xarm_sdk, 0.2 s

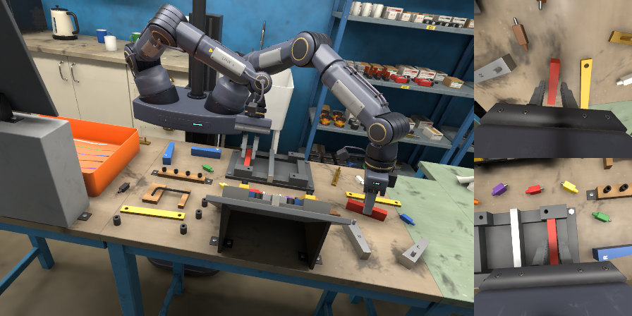R 385 282 47, 41 0 -91, 0 -100 0, 21. L 526 626 31, 4 13 -99, -96 29 0, 31. Base. Camera 1128 301 487, -85 -6 -52, -13 99 10
right.set_servo_cartesian([384.6, 281.8, 46.7, 179.9, -24.0, 0.1])
right.set_gripper_position(163)
left.set_servo_cartesian([526.4, 625.6, 30.8, 180.0, 7.9, -106.7])
left.set_gripper_position(238)
base.move(0.0, 0.0, 0.0)

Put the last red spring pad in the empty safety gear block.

right.set_servo_cartesian([384.4, 281.8, 46.6, 179.9, -24.0, 0.0])
left.set_servo_cartesian([526.7, 625.5, 30.2, 179.9, 8.1, -106.7])
base.move(0.2, 0.1, 0.0)
